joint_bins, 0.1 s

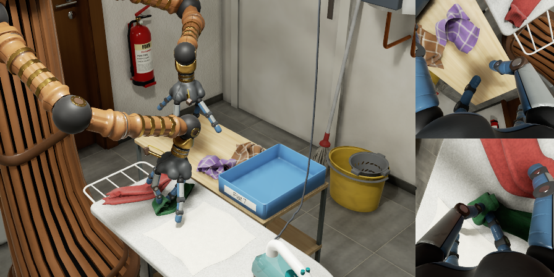R joints 19 67 -110 81 75 -88 9, 586 -78 918, -23 -28 -93, 47 81 -36, 3, tips 0 -12 181, 116 0 177, 0 10 181, -115 0 177. L joints 66 68 -110 126 60 -89 146, 496 242 1038, 0 0 -100, -15 -99 0, 34, tips 0 27 179, 146 0 157, 0 -27 179, -146 0 158. Torso joints 560. Base. Camera 1538 -1377 2124, -44 74 -52, 87 50 -2

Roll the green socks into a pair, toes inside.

119 128 128 118 130 122 124 0 128 128 128 128 128 128 128 128 128 128 128 128 128 128 128 128 128 128 128 45 128 128 128 128 128 128 128 128 128 128 128 128 128 128 128 128
